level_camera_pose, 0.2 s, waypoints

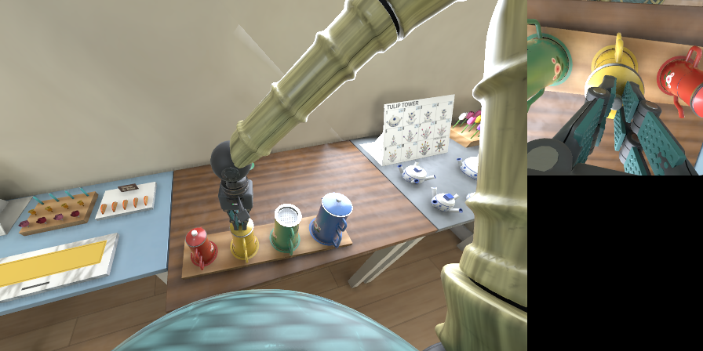R -68 507 317, 0 100 0, -100 0 -2, 11. Base. Camera 1489, 0 71 70, 100 0 0
R483627329500600500400500498011 B500500500

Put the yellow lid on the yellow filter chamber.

R483627329500600500400500498028
